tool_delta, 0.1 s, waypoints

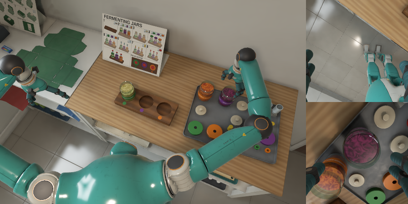R 339 919 550, 0 100 0, 47 0 -88, 99, tips 0 -58 146, 12 58 146, -12 58 147. L -504 747 416, 0 100 0, 99 0 12, 126, tips 0 75 145, 12 -74 147, -12 -74 147. Base. Camera 1088, -6 89 46, 100 7 0

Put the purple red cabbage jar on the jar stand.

R509506516500501501499t500500500i500500501m500500500 L500500500500500500500 B500500500
